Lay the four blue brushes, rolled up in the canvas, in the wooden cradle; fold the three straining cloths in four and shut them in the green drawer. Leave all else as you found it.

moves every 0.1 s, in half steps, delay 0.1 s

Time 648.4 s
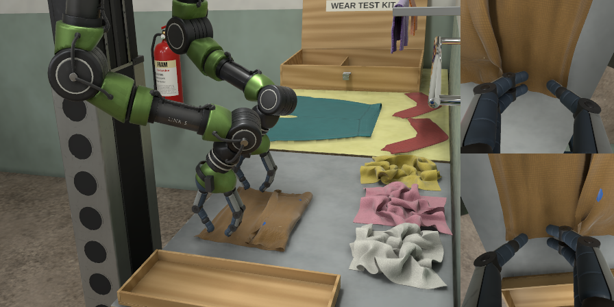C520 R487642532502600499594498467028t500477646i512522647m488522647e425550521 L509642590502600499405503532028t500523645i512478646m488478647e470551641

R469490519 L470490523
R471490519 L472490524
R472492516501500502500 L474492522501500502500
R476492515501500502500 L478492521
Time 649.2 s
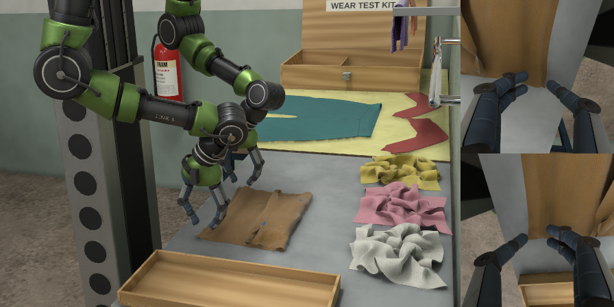C520 R479640537500600500594500467028t500477646i512522647m488522647e419548518 L502640596500600500405500532028t500523645i512478646m488478647e465549647

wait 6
R502502499t500502499i500498499m500498499 L500502500t500498500i500501500m500501500
R504504499t500507497i500494498m500494498 L500504500t500492498i500505499m500506499
R506508498t500502499i500498499m500498499 L502508499t500498500i500501500m500502500
R506510498503500501500t500507498i500495499m500494499 L502510499t500492497i500506498m500507498
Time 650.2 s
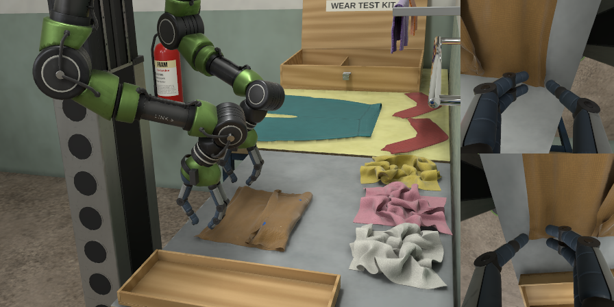C520 R479640537500600500594500467024t500479645i512520646m488520646e419548518 L502640596500600500405500532024t500521645i512479646m488480646e464549647

R506512498t500511497i500492498m500491498 L504512499t500501501i500501501m500500501
R506512498t500513495i500490497m500490497 L503510497500502500500t500498500i500502500m500502500
R504510499t500497502i500502501m500501501 L501508497t500503502i500499501m500498501
R504506499t500490505i500507503m500507503 L502506499t500502501
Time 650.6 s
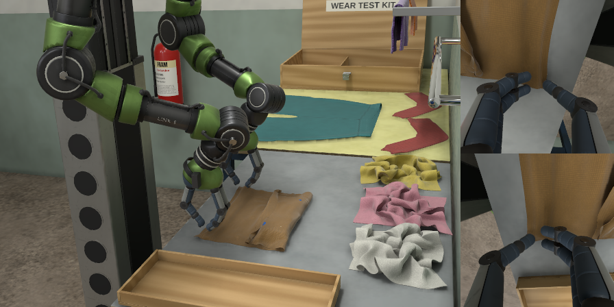C520 R480642537499600501594501467004t500490641i512512644m488512644e420549519 L502642596500600500405500533018t500518645i512482646m488483646e465549646

R502504499i500507503 L500504500
Rt500495502m500504501
hold
hold
